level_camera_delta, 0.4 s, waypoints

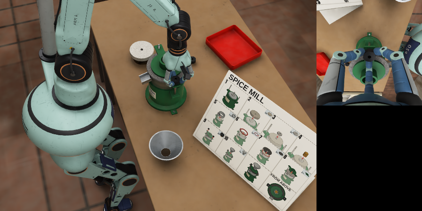R 66 1071 875, 0 100 0, -98 0 18, 24, tips 0 -20 145, 18 10 146, -17 9 145. Base. Camera 1275, 0 82 58, 100 0 0

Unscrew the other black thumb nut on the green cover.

R499499500501534500509t500496500i503502500m497502500 B500500500
